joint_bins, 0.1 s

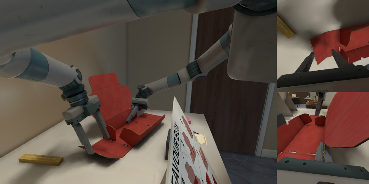R joints 48 34 -72 57 133 -66 79, 611 -129 18, -12 88 -47, 99 10 -6, 3. L joints 72 42 -100 99 93 -66 58, 506 175 58, -24 -25 -94, 9 -97 23, 78. Torso joints 815. Base. Camera 55 575 393, 55 -80 -23, -82 -57 2

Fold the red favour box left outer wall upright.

128 128 128 129 128 128 128 0 123 137 129 138 113 143 134 111 128 128 128 128
